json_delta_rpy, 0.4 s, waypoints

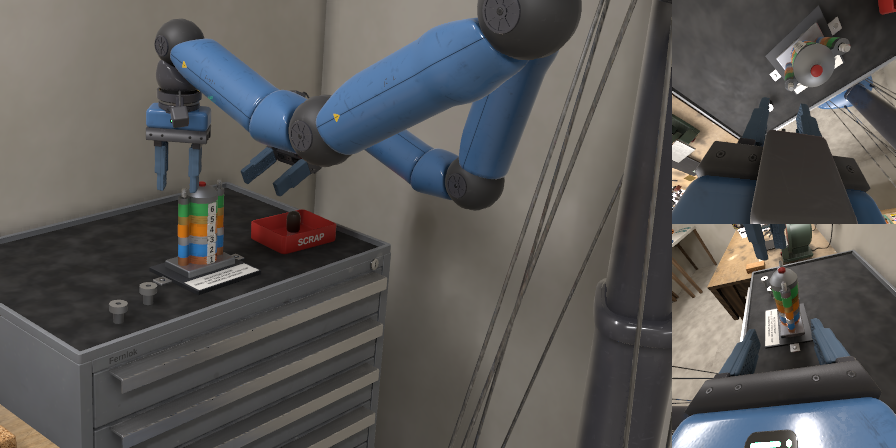R 511 -270 139, 47 78 -42, 86 -51 0, 72. L 606 -98 175, 0 0 -100, -98 -18 0, 41. Base. Camera 46 1407 705, 18 -92 -35, -97 -22 6

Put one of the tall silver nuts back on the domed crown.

{"right": {"position": {"x": -0.3, "y": -0.2, "z": 0.1}, "rotation": {"roll": 0.0, "pitch": -0.1, "yaw": 0.0}}, "left": {"position": {"x": 8.8, "y": 61.0, "z": -56.8}, "rotation": {"roll": -0.1, "pitch": 0.0, "yaw": 37.5}}, "base": {"forward": -0.1, "left": 0.1, "turn_left": 0.0}}
